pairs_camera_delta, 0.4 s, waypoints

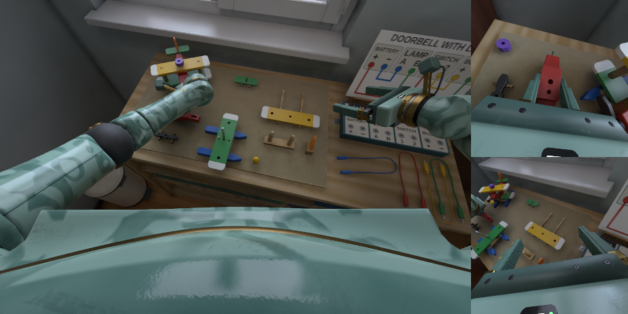R 321 -155 508, -42 -41 81, 86 -46 21, 110. L -263 -177 699, -74 9 67, 24 -88 40, 36. Base. Camera 1419, 0 -41 -91

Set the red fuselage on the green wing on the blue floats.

R: position x=+0 y=+0 z=+0 | L: position x=+22 y=-9 z=-51 rotation rx=+4.7 ry=+9.3 rz=+23.2 grip=-10 | base forward=+0 left=+0 turn_left=+0.0
